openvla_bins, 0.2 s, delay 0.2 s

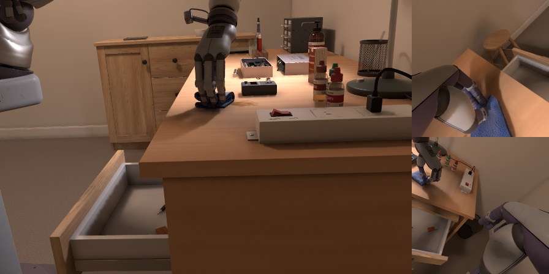R -338 -185 540, 5 94 32, 93 7 -36, 106, tips 16 -12 136, 28 115 137, 6 116 138, -18 116 134. L 10 -89 770, 5 94 35, 26 -35 90, 1, tips 18 -48 133, 24 -66 137, 5 -65 137, -13 -62 133. Camera 942, -5 -95 -32

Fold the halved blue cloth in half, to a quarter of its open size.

128 128 128 128 128 128 255 128 128 128 128 128 128 128 128 128 128 128 128 128 130 125 128 128 128 0 128 127 128 128 129 128 128 128 128 128 128 128
